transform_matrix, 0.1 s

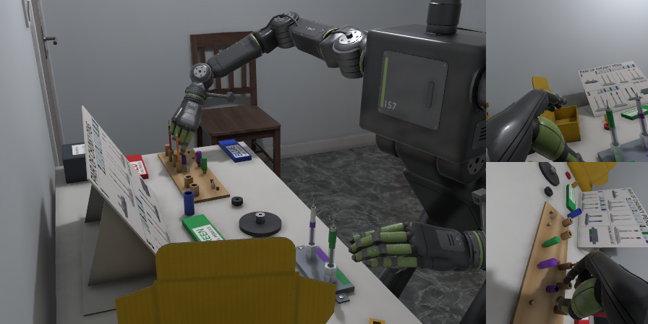R 360 -568 58, 27 -19 -94, 58 81 0, 12, tips 14 27 125, 15 66 126, 6 44 74, -10 40 66, -21 39 59. L 395 199 123, 42 -67 -61, -74 14 -66, 96, tips 15 12 123, 21 -106 124, 4 -106 125, -13 -107 122, -28 -104 102. Base. Camera 967 656 600, -51 -76 -40, -83 56 -1
right matrix: -0.766 0.583 0.270 0.360 0.551 0.812 -0.191 -0.568 -0.331 0.002 -0.944 0.058; gripper: 0.012; thumb: 0.014 0.027 0.125; index: 0.015 0.066 0.126; middle: 0.006 0.044 0.074; ring: -0.010 0.040 0.066; little: -0.021 0.039 0.059
left matrix: -0.524 -0.742 0.418 0.395 -0.729 0.137 -0.671 0.199 0.440 -0.657 -0.613 0.123; gripper: 0.096; thumb: 0.015 0.012 0.123; index: 0.021 -0.106 0.124; middle: 0.004 -0.106 0.125; ring: -0.013 -0.107 0.122; little: -0.028 -0.104 0.102
base: 0.000 0.000 0.000

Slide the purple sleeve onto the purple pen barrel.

right matrix: -0.767 0.582 0.270 0.361 0.550 0.813 -0.191 -0.567 -0.331 0.002 -0.944 0.037; thumb: 0.015 0.027 0.125
